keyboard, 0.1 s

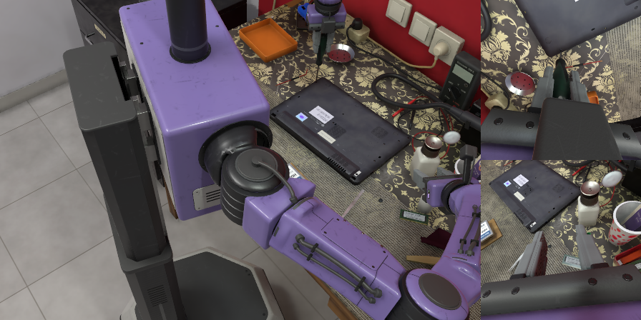R 405 918 696, -9 58 81, 99 0 10, 42. L 218 937 1159, 0 100 0, -100 0 -8, 23. Base. Camera 1096, 0 78 63, 100 1 0

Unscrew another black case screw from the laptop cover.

L> w1 q12 x23
